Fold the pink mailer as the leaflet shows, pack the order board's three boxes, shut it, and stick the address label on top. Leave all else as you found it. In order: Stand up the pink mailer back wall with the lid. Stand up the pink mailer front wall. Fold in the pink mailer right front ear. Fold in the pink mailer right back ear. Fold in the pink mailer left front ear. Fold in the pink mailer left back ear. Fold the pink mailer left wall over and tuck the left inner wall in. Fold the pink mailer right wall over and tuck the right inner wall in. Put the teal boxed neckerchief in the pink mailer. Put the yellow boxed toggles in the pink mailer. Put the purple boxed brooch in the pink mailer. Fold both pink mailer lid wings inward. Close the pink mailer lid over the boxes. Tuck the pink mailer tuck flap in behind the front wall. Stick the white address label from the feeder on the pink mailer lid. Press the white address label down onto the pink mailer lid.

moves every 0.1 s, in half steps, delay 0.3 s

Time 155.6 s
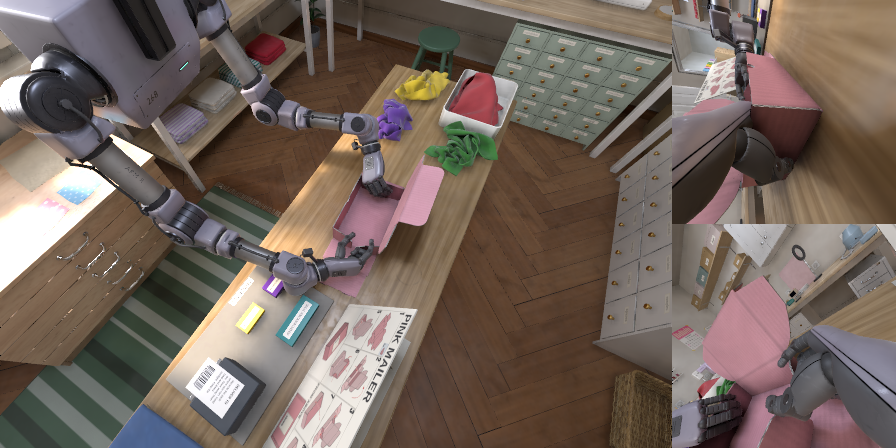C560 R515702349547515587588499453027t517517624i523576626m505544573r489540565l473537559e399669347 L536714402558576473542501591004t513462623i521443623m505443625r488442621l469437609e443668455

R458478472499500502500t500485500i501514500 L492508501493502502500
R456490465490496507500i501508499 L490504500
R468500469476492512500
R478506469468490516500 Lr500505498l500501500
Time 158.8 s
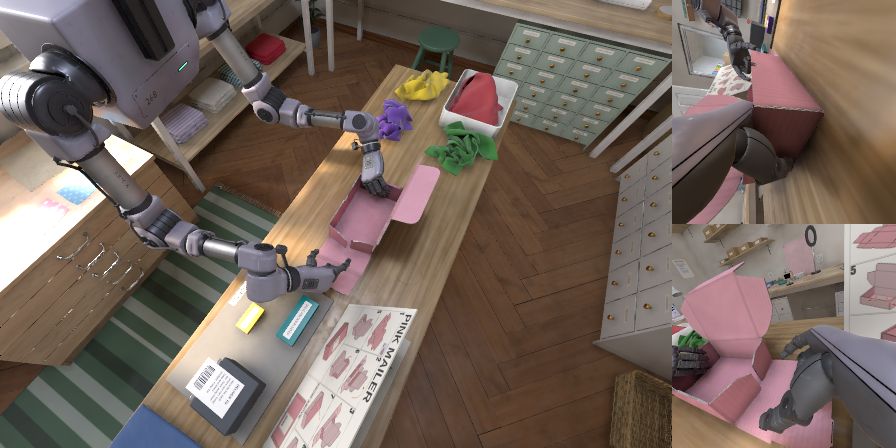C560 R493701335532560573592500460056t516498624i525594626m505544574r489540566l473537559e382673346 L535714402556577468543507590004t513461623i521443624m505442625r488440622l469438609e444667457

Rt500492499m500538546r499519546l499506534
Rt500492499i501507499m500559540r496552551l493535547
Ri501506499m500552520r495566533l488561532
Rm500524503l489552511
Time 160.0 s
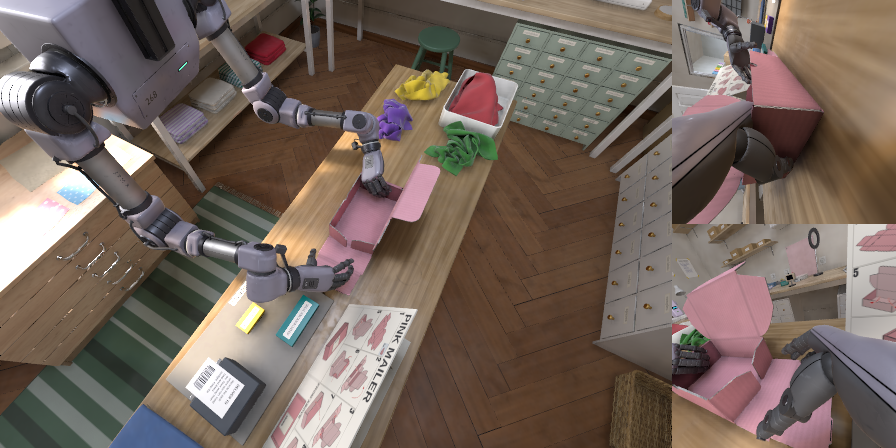C560 R493701335531562572593496463095t515492624i525601626m505603625r484604621l462592607e382673346 L536714402556577468543507590004t513461623i521443624m505442625r488441622l469439609e444667457

R479494512457462464500t500511500i499491500m500489500r501490500l502492502 L490504545
R479494512457462464500t500507500i499490500m500489500r501490500l502492501 L490504545t504477489i499511495l500501500
R478496513459462465500t500505500i499494500m500495500l501494500 L488504543
R479496512459464465500t500504500i500495500m500495500r500495500l501496500 L490504537
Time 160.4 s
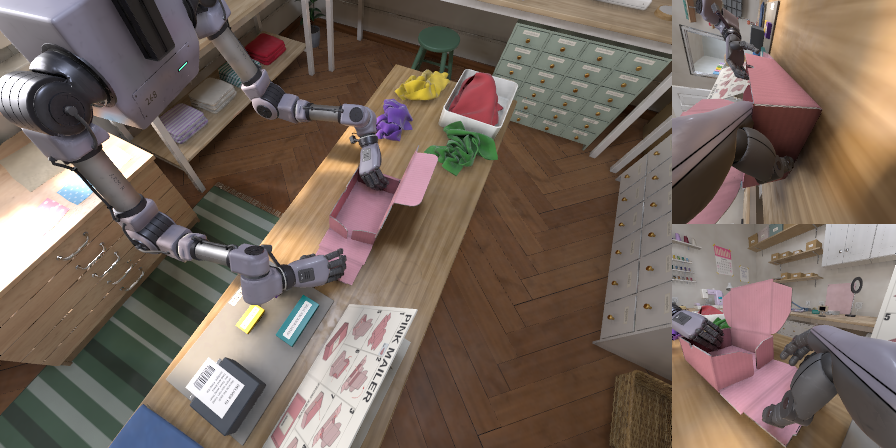C560 R488700337532575558593464496068t515506624i524590625m505589625r485591621l463589609e378672343 L534714410556576468543507590004t514461623i521442624m505442625r488441622l469439609e442669464

R479496512457462464500t500502500i500499500m500499500r500495500
R478496513457462464500t500499500r500499500
R477496511459464465500t500499500i500499500r500498500 L498504503
R479498509462468470500t500505500i500497500m500498500
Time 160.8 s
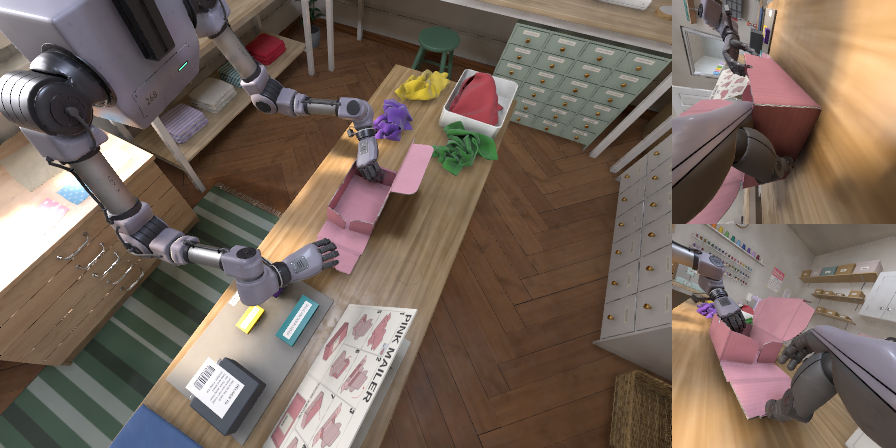C560 R484699339539582542576446536053t515513624i524581625m505581625r486583621l465581609e374672340 L532714418556576468543507590004t514461623i521442624m505442625r488442621l469440609e440669471

R488498506480482483500t500502500i500498500m500499500
R498500503t500504500i500498500m500498500
Rt500499500i500499500m500500501
Ri500500501m500501500
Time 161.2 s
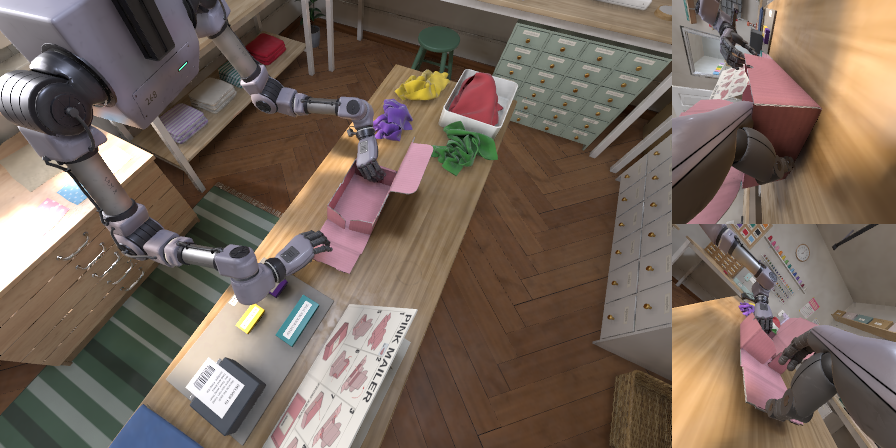C560 R480698341550582529550445567050t515515624i523580625m505580625r486580621l465580610e372672338 L532714418556577468543507590004t514461623i521442624m505442625r488442621l469440609e440669472

Ri500501500m500501500
hold
R499500502 Lt503478490r500503499l500501500
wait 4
R497500498 L494504501 B501502500
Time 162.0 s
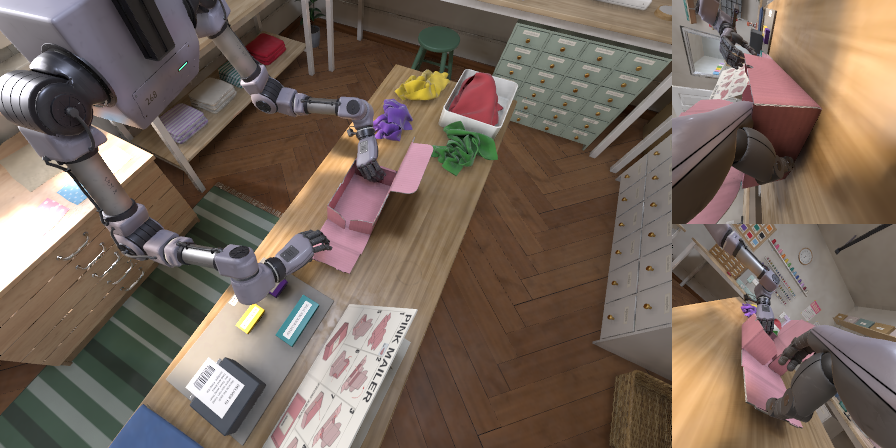C560 R480698341550581530550445567050t515515624i523580625m505580625r486580621l465580610e372672338 L532714418556577468543507590004t514461623i521442624m505442625r488442621l469441609e440669472

R495500494 L492504497 B501504500
R491500491 L492504494 B502506500
R488502489 L489504492 B502507500
R488502486 L487504491 B502508500
R488502486 L487504488 B503509500
R486500485 L483504485 B503511500
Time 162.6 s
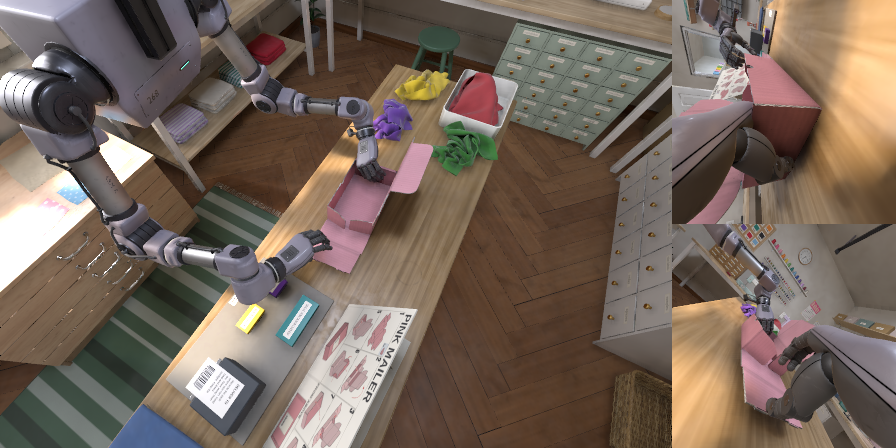C560 R480698341550581530550445567050t515515624i523580625m505580625r486580621l465580610e372671338 L532714418556577468543507590004t514461623i521442624m505442625r488441621l469441609e440670472

R485500479 L483504483 B503512500
R483500480 L481504481 B504513500
R480500476 L480504480 B504514500
R482500477 L480504480 B504515499
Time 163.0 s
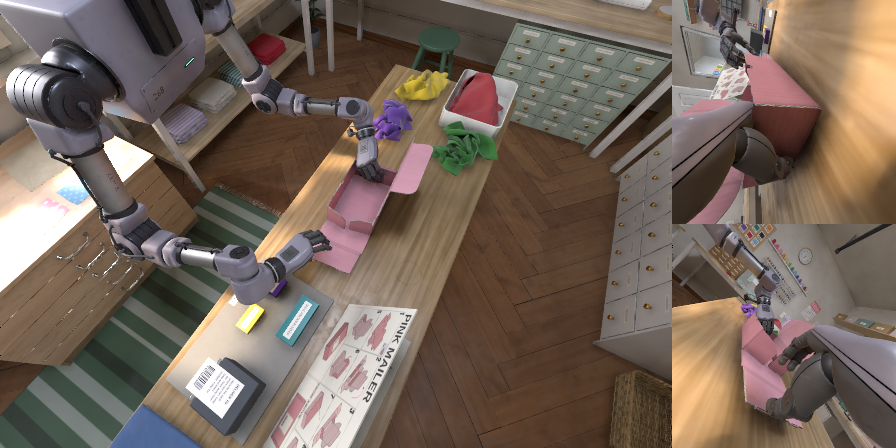C560 R480698341550581530550445567050t515515624i523580625m505580625r486580621l465580610e371670338 L532714418556577468543507590004t514461623i521442624m505442625r488441621l469441609e440671473

R479502475 L477504478 B505515499
R480502476 L477504478 B505515500
R480500473 L479504475 B505516500
R479500475 L478504476 B504516500
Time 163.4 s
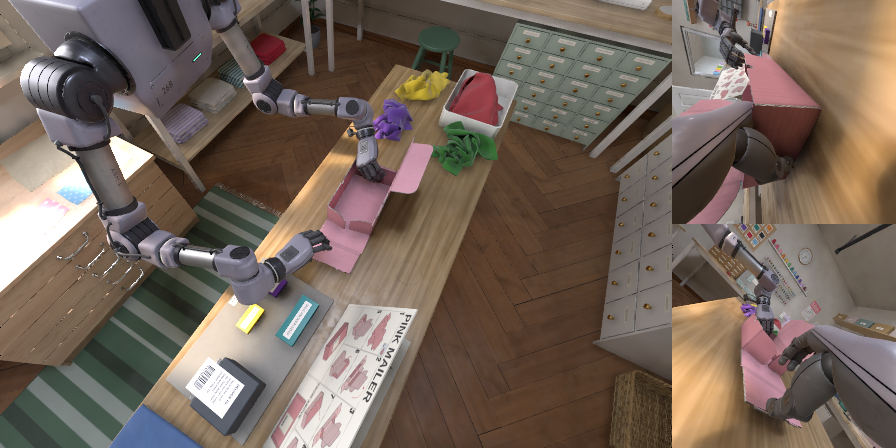C560 R480698341550581530550445567050t515515624i523580625m505580625r486580621l465580610e371667337 L532714418556577468543507590004t514461623i521442624m505442625r488442621l469441609e440672474

R479502475 L478504476 B504516500
R479502475 L479504477t502478490m500509495l500501500 B505515500
R480502476 L478504479 B505515500
R482500477 L481504479 B504514500
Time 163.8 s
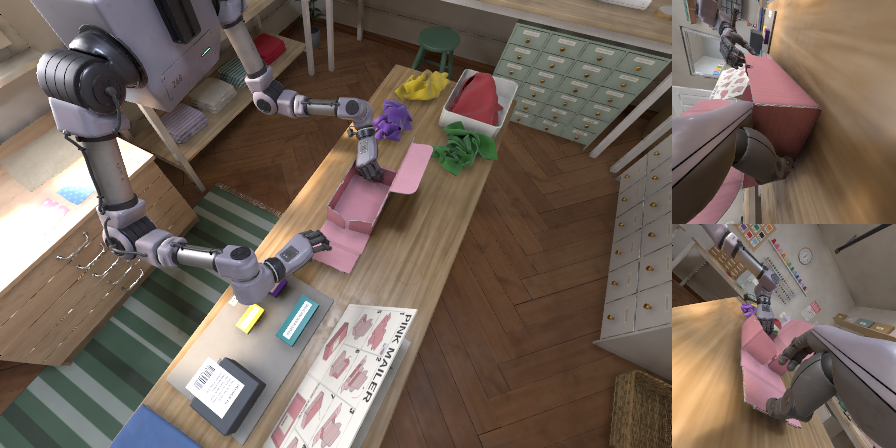C560 R480698341550581530550445567050t515515624i523580625m505580625r486580621l465580610e371664336 L532714418556577468543507590004t514461623i521442624m505442625r488442621l469441609e440672474

R483500480 L483504480 B504514499
R483500480 L483504483 B504513499
R486500482 L485504484 B503511500
R487500483 L486504485 B503510500
